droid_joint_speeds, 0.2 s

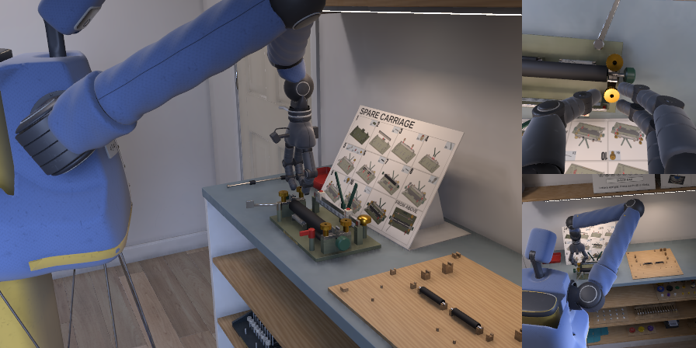R joints 121 22 -113 118 -67 20 82, 636 -11 98, 1 1 -100, -21 98 1, 25, tips 0 -24 177, 15 23 178, -15 23 178. Torso joints 587. Base. Camera 323 -1454 597, 13 94 -30, 99 -15 -5

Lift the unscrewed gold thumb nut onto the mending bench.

[-0.12, 0.04, 0.13, 0.01, -0.14, -0.06, 1.84, 0.88, 0.000, 0.026, 0.000, 0.000, -0.016, 0.001, 0.000, -0.029, 0.000, 0.001, 0.000, 0.000, 0.00]
